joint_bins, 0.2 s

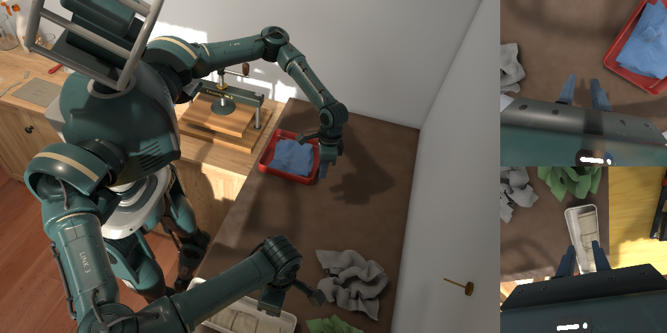R joints 90 46 -94 98 -90 86 52, 476 -214 197, -1 0 -100, 1 -100 0, 31. L joints 87 50 -101 92 91 -73 54, 496 259 136, 1 -8 -100, -23 97 -8, 29. Torso joints 494. Base. Camera 529 -540 1017, -21 63 -75, 95 33 1

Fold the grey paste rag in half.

129 128 128 128 129 129 128 72 134 103 123 116 129 127 153 67 126 128 128 128
